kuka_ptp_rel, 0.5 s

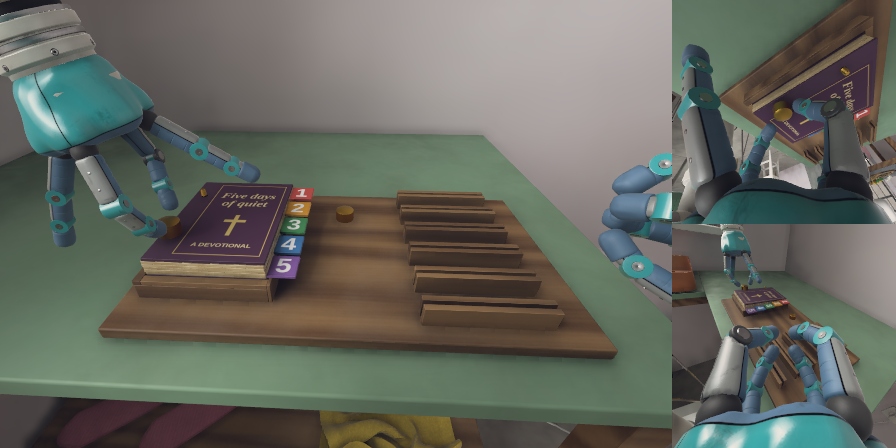R joints 22 69 -53 132 53 2 128, 364 -125 129, 43 89 -14, 68 -42 -59, 20, tips 0 -17 123, 17 0 123, 0 16 123, -17 0 123. L joints 71 74 -79 128 -98 59 91, 380 225 79, 10 -26 -96, 93 37 0, 30, tips 0 22 123, 89 0 115, 0 -22 122, -90 0 114. Torso joints 402. Base. Head 12 34. Camera 164 18 233, 82 17 -55, 20 -98 0

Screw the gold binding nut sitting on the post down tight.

R: PTP_REL {A1 0.05, A2 0.01, A3 0.01, A4 0.00, A5 0.03, A6 -0.02, A7 0.03}
R: GRIP(20.0)
L: PTP_REL {A1 5.31, A2 -4.16, A3 -0.69, A4 1.63, A5 -2.69, A6 10.19, A7 38.26}
L: GRIP(31.5)
L: SET_index({index_x 3.1, index_y 0.0, index_z -2.4})
L: SET_ring({ring_x -0.6, ring_y 0.0, ring_z -1.1})
